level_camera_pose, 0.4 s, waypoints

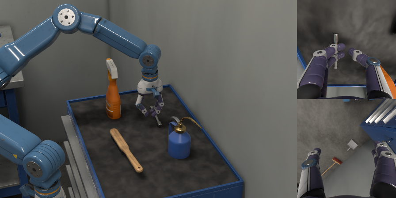R -224 919 867, 0 100 0, 44 0 90, 126, tips 0 -75 146, 12 74 147, -12 74 147. L 15 1015 1586, 0 100 0, -96 0 -28, 7, tips 0 13 145, 12 -12 146, -12 -12 146. Camera 2034, 1 52 86, 100 -1 0
R444730467500600500544500590126t500500500i500500500m500500500 L504754646500600500404500472007t500500500i500500500m500500500

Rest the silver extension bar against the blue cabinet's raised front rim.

L511759655500600500403500478019t500505500i500493501m500494501
